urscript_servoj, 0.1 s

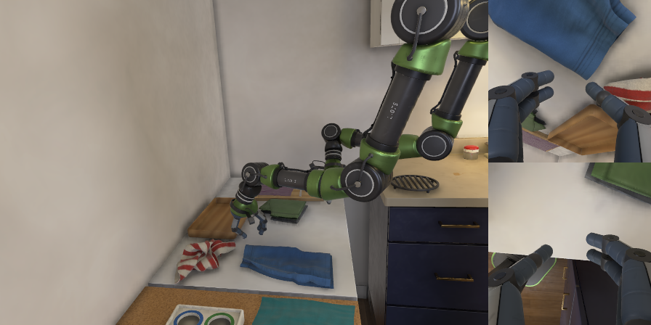R joints -12 10 89 37 -109 63, 503 -64 132, 16 7 -98, 70 -71 6, 42, tips 0 -30 145, 12 29 146, -12 29 146. L joints 6 13 77 -14 -62 -121, 604 254 88, 9 -32 -94, 57 79 -21, 40, tips 0 29 145, 12 -28 147, -12 -28 146. Torso joints 767. Base. Camera -167 997 644, 70 -66 -27, -71 -70 -9
servoj([-0.2036, 0.1659, 1.5493, 0.6480, -1.9036, 1.0945]) # right
rq_move(169) # right
set_thumb([0.000, -0.030, 0.145]) # right
set_index([0.012, 0.029, 0.146]) # right
set_middle([-0.012, 0.029, 0.146]) # right
servoj([0.1043, 0.2248, 1.3468, -0.2470, -1.0870, -2.1205]) # left
rq_move(174) # left
set_thumb([0.000, 0.029, 0.145]) # left
set_index([0.012, -0.028, 0.147]) # left
set_middle([-0.012, -0.028, 0.146]) # left
set_torso([0.767])
set_base([0.000, 0.000, 0.0000])

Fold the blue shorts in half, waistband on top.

set_thumb([0.000, -0.031, 0.145]) # right
servoj([0.0858, 0.2327, 1.3139, -0.2971, -1.0401, -2.2989]) # left
set_thumb([0.000, 0.030, 0.145]) # left
